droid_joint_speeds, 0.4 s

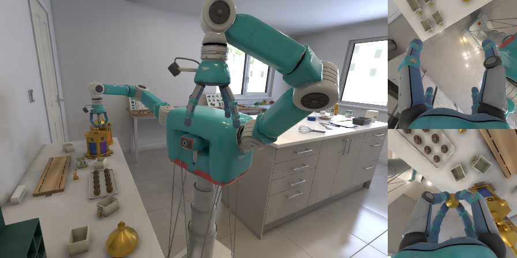R joints 81 114 -71 103 -70 96 -63, 332 -555 273, -1 0 -100, -31 -95 0, 19, tips 0 -16 123, 16 0 123, 0 17 123, -17 0 123. L joints 137 76 -94 87 -50 114 -47, 381 316 483, 0 0 -100, 0 -100 0, 126, tips 0 73 123, 73 0 123, 0 -73 123, -73 0 123. Torso joints 415. Base. Camera 731 603 577, -69 -67 -27, -70 71 4

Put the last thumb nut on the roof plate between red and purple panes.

[-0.23, 0.30, -0.26, -0.26, 0.01, -0.27, -1.30, 0.96, 0.000, 0.000, 0.000, 0.000, 0.000, 0.000, 0.000, 0.000, 0.000, 0.000, 0.000, 0.000, 0.00, 0.02, 0.00, 0.01, -0.01, 0.01, -0.01, 0.00, 0.000, 0.000, 0.000, 0.000, 0.000, 0.000, 0.000, 0.000, 0.000, 0.000, 0.000, 0.000, 0.000, 0.000, 0.000, -0.003]
